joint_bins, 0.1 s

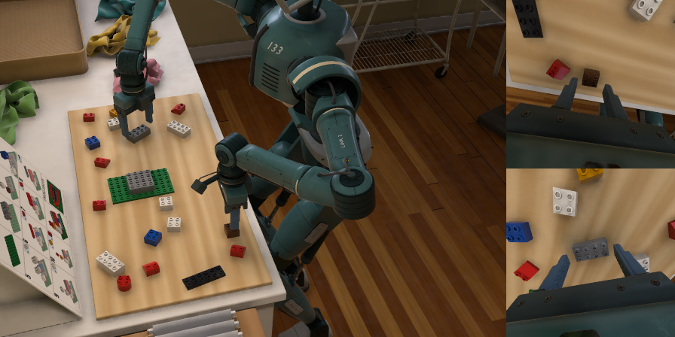R joints 109 27 -127 101 -77 61 120, 454 -131 853, 0 -1 -100, -83 -55 1, 79. L joints 86 84 -97 138 -98 83 -125, 290 301 869, 0 0 -100, -1 -100 0, 46. Torso joints 347. Base. Camera 584 1429 2035, -22 -72 -66, -96 27 3

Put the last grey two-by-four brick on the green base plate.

125 127 128 127 126 127 129 182 128 128 128 128 128 128 128 106 128 128 128 128
